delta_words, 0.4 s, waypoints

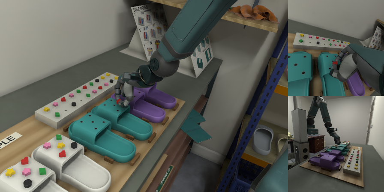R -13 424 664, -22 97 -7, -40 -2 92, 4, tips 18 32 106, 19 58 108, 7 44 66. Base. Camera 518, 8 50 86, 99 -16 0

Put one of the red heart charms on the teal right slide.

R right 11 down 3 near 6 tipaway 0 close 1t500500499i500497498m500500501 B500500500
